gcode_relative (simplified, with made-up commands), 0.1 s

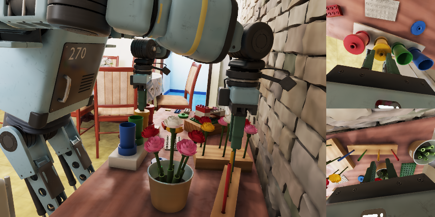R 608 -262 187, 0 -1 -100, 6 -100 1, 28. L 298 56 157, 0 1 -100, 9 -100 -1, 32. Base. Camera 549 -764 381, -20 94 -26, 98 22 4

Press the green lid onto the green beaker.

T2 G91 G1 X3.5 Y12.6 Z10.7 A0.0 B0.0 C0.0 S36.3
